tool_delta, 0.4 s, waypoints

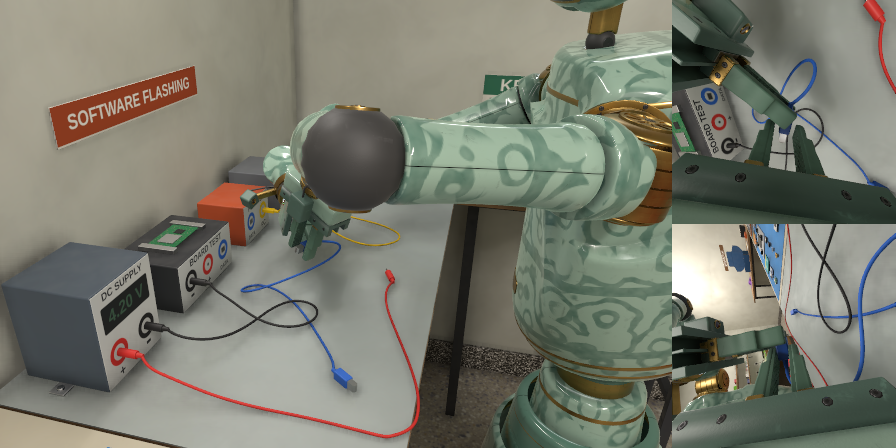R -43 400 809, 26 29 -92, -25 94 23, 14. L -54 398 784, -26 94 24, 67 35 -65, 25. Base. Camera 511, 0 42 91, 100 0 0

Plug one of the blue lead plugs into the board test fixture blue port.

R500501499500500500486 L500500483500500500500 B500500500
